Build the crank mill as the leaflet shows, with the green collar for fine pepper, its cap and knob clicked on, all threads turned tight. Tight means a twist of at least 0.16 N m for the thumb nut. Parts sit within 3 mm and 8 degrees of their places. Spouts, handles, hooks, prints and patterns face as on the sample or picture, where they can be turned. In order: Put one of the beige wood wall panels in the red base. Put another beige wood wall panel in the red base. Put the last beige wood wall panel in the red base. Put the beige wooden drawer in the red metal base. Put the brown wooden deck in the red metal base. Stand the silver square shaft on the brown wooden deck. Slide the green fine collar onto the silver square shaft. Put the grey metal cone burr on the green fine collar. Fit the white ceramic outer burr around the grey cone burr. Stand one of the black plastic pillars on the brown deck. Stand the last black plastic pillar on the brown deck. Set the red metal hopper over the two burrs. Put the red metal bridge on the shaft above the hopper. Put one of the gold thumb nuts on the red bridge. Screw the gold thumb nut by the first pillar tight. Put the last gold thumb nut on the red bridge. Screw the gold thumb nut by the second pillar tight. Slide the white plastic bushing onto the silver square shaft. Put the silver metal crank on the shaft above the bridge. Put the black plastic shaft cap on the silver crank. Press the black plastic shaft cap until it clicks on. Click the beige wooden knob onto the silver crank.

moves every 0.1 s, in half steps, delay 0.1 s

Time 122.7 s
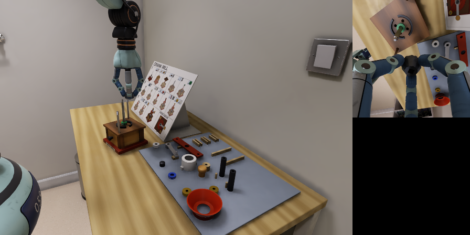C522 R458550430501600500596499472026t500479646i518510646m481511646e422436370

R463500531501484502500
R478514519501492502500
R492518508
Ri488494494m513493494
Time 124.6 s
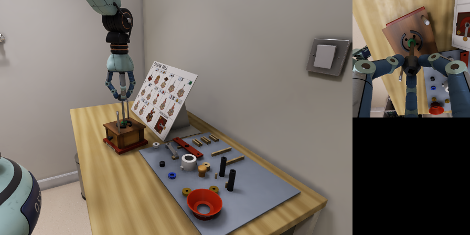C522 R451556436499600499598501482026t500479646i517511646m481512646e421438376

R500510500
R500510500
R500510500
R500508500
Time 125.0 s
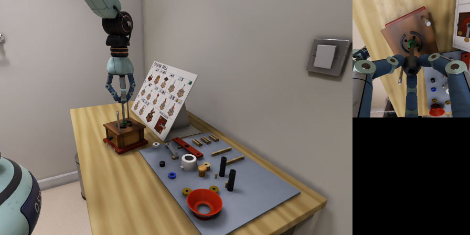C522 R451558436499600499598500482026t500480646i518511646m481512646e421439377

R500504500
hold
R500500500
hold
R500502500
R500512500
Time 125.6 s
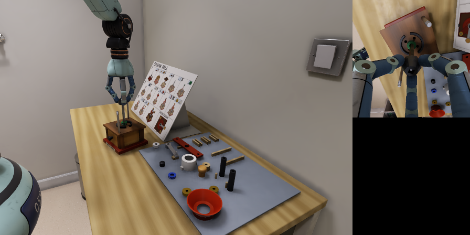C522 R451559436499600500598500482026t500480646i518511646m481512646e422440377

R500524500
R500538500i488495495
R500548500
R500552500
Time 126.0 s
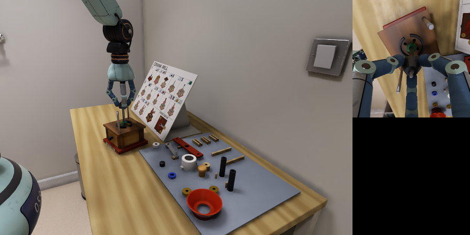C522 R451564436499600499598501482026t500480646i518511646m481512646e423442380

R500548500
R500540500
R500532500
R500522500
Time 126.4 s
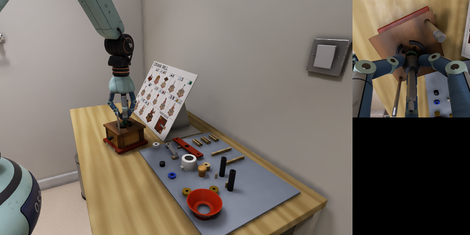C522 R451575436499600499598501483026t500480646i518511646m481512647e426446385

R500514500
hold
hold
Rt500506497i491496496m509495496
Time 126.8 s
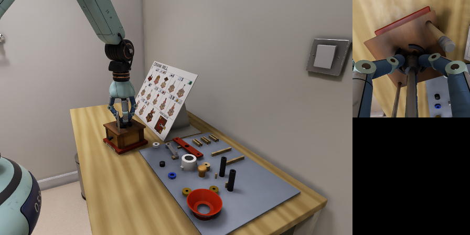C522 R451578436499600500598501483027t500480646i518511646m481512647e427448387

R500500500t500502499i497499499m503498499
Rt500499500i501501500m499501500
Rt500497500i503502500m497502500
Rt500494500i505503500m496503500
Rt500492500i506503500m494503500
Rt500495500i504502500m497501500
R500496500t500494500i506503500m495502500
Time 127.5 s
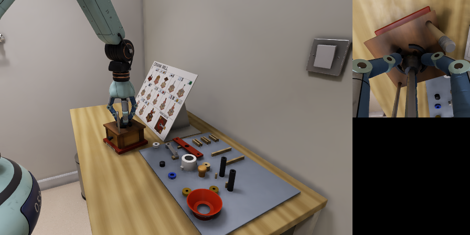C522 R451578436499600500598501483038t500473646i522514646m476515647e427448387

R500482500t500492500i508504500m493503500
R500464500
R500440500t500495500i505502500
R499418498
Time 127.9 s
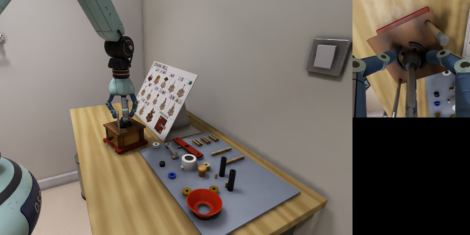C522 R451574436499600500598500483054t500465647i530518646m470518647e426446385

R499404498
R507402496
R531422479498506501500
R558454463500514500500
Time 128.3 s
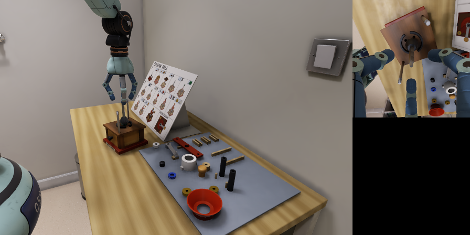C522 R452555436500600500598500483058t500463647i532518647m468519647e421438375

R574492452500518500500
R582520446500518500500
R582540446498520501500
R581546448499520498500
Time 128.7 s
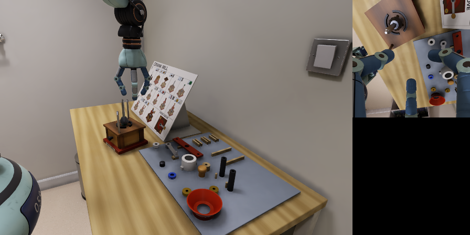C522 R467551426499600500596501471058t500463647i532518647m468519647e425437369

R579550449499518498500
R577552449499518498500
R576554452499520498500
R575556450499520498500
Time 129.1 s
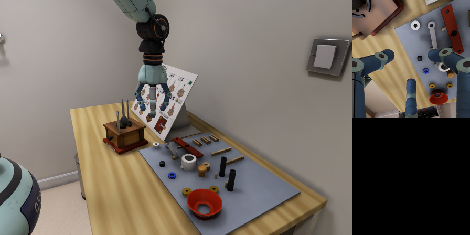C522 R484562414499600500591501458058t500463647i532518647m468519647e436442370

R575556450499520498500
R574556452499518498500
R571558455499518498500
R563556459499518498500
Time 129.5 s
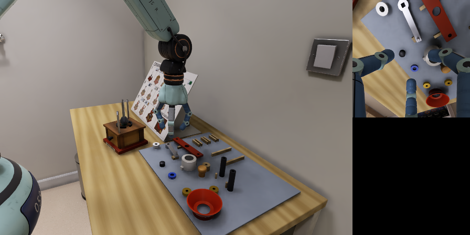C522 R500574404499600500583500445058t500463647i532518647m468519647e448450369

R550552465499514498500
R539544475499508498500
R523532485501504498500
R510522493
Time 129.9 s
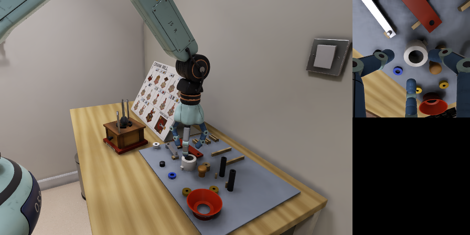C522 R512585396500600500577500436058t500463647i532518647m468519647e459459368

R502510499500500500500
R500504500
hold
hold
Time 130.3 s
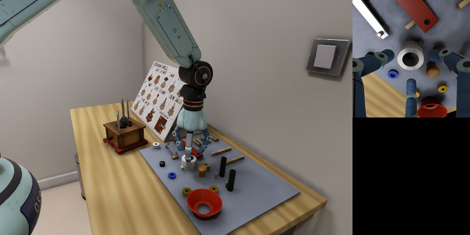C522 R513588395500600500577500436058t500463647i532518647m468519647e460461368

R498514501
R499530502500498500500
R499532502
R500524500
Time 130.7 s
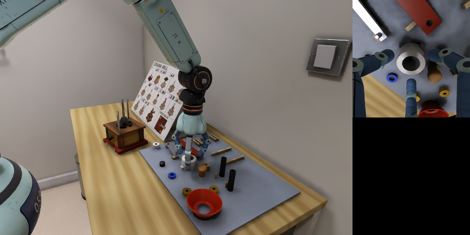C522 R513592395500600500577500436058t500463647i532518647m468519647e462463369

R500514500
R500504500
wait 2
Rt500505500i496498500m505497500
hold
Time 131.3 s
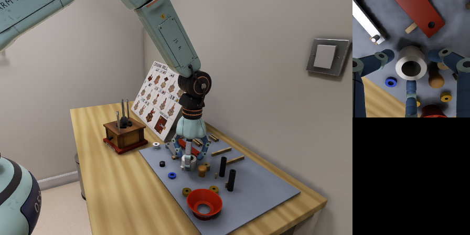C522 R513595395500600500577500436058t500463647i532518647m468519647e463465370

Rt500505500i496498500
Rt500505500i496498500m505497500
Rt500505500i496498500m505497500
Rt500505500i496498500m501499500
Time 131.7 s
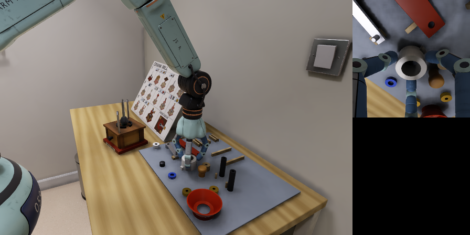C522 R513595395500600500577500436047t500469647i528516646m473516647e463465370

Rt500501500i499499500m502499499
Rt500507498i492495497m510494496
Rt500513495i484490493m518489492
Rt500517493i479488490m523486489
Rm521487490
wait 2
R500484500m521486490
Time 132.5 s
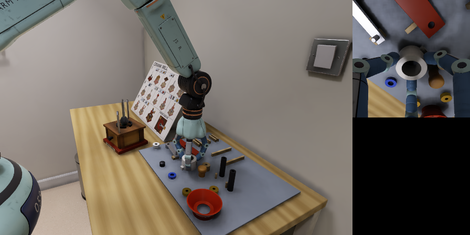C522 R513595395500600500577500436042t500472646i525515646m475515646e463465370

R498466501500498500500
R491448507500488500500
R482438511500476500500
R473440516500468500500
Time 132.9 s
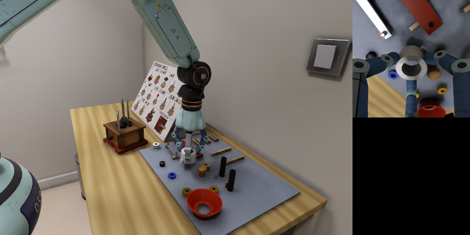C522 R512587396500600500581500441042t500472646i525515646m475515646e460461369

R468448519500466500500
R465452524500464500500
R461454525500462500500
R459456526501462502500
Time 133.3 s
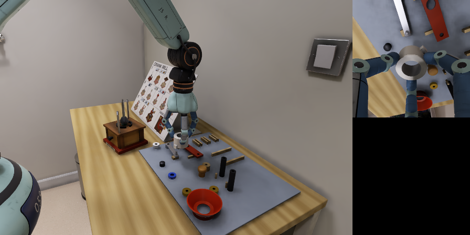C522 R505575401501600500594499465042t500472646i525515646m475515646e452453368

R459460526501464502500
R456462529500464500500
R456466529500464500500
R456466529501462502500
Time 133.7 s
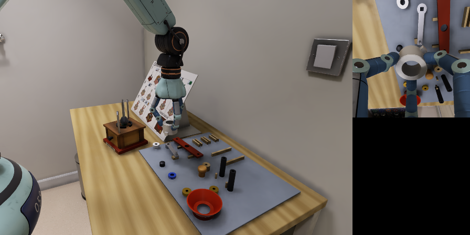C522 R495567407501600500600499492042t500472646i525515646m475515646e444446368

R454468529501462502500
R454468529500464500500
R455468531500464500500
R452470530499464502500
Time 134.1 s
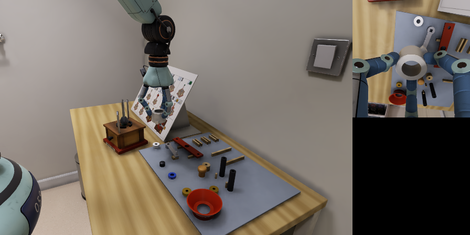C522 R486560413501600500598499520042t500472646i525515646m475515646e436442368

R452470530501464502500
R453470532500464500500
R453470532500462500500
R453472532501462502500
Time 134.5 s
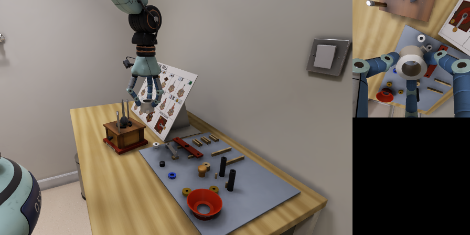C522 R475554420500600500589500546042t500472646i525515646m475515646e430439369

R454472529501464502500
R452472530500464500500
R451474532500464500500
R451476532501464502500
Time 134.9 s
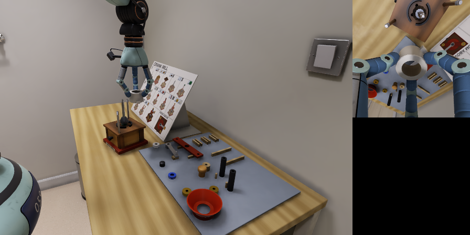C522 R465548427501600500572500569042t500472646i525515646m475515646e424436368

R453480532501464502500
R451496532500470500500i481489491m520485490
R450518530500478500500
R470554521501488502500
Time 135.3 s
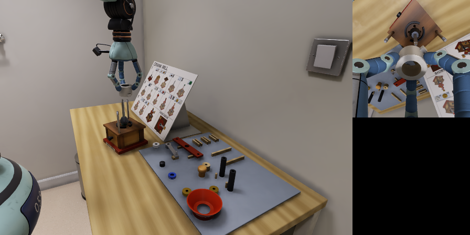C522 R454546434501600499554500584042t500471646i525515646m475515646e419435370

R492580508
R500580500500500500500
R499566498
R500544500
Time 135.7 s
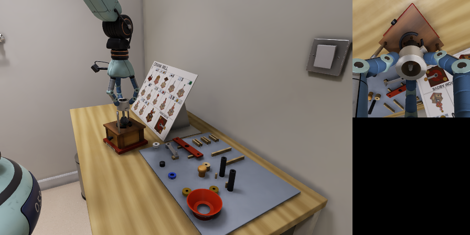C522 R452562436500600499551501586042t500471646i525515646m475514646e422440378

R500526500
R499512498
hold
hold
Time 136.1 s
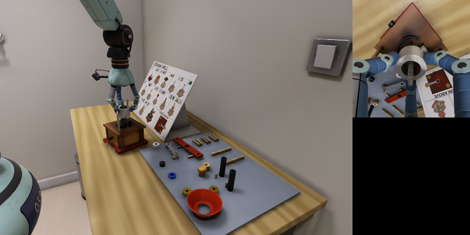C522 R452567436500600499551501586042t500471646i525515646m475514646e424443381

hold
R500500500
R500506500
R500510500500498500500
R500510500
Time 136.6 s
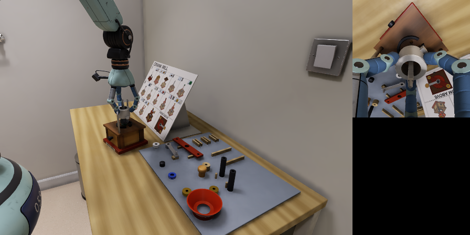C522 R451568436500600499551500586042t500471646i525515646m475514646e424443381

R500510500
R500510500
R500510500499498498500
R499510498
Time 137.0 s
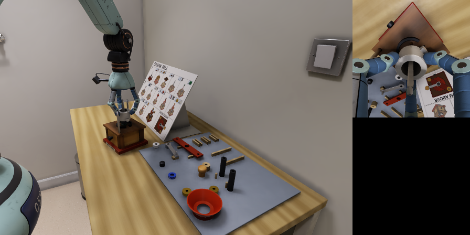C522 R452570436500600499550500587042t500471646i525515646m475514646e425444383

R499510498
R500510500
R500510500
R500510500
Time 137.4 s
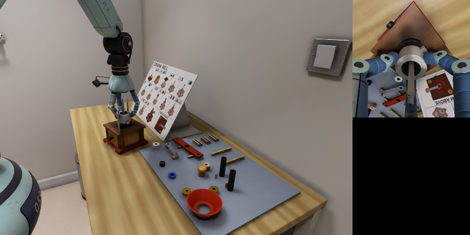C522 R451573436501600499549500587042t500471646i525515646m475514646e425445384

R500508500498498501500
R500508500t500517493i482489492m521487490
R500506500500500500500
R500506500
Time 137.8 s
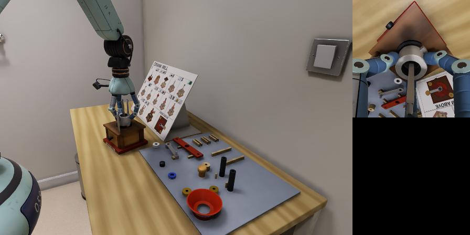C522 R451575436501600498548501587042t500471646i525515646m475515646e426446385

R500506500
R500506500
hold
hold
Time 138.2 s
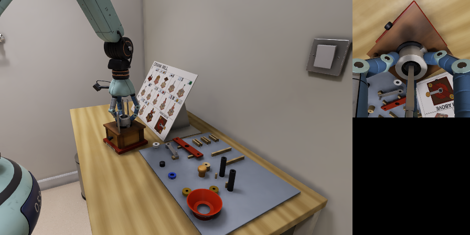C522 R451577436501600498549501587042t500471646i525515646m475515646e426447386

hold
R500500500t500510496i489493496m513491495
Rt500502499i498499499m502498499
Rt500498500i501501500m499501500
Rt500497500i503502500m497502500
Rt500494500i505503500m495503500
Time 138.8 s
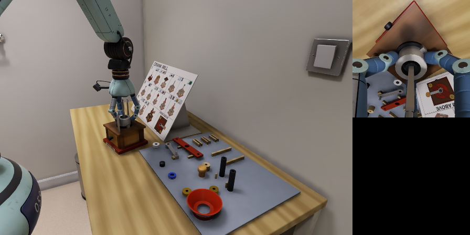C522 R451577436501600499549501587046t500469646i526515646m473516647e426447386

Rt500494500i506503500m494503500
Rt500496500i504502500m496502500
Rt500499500m499501500
hold
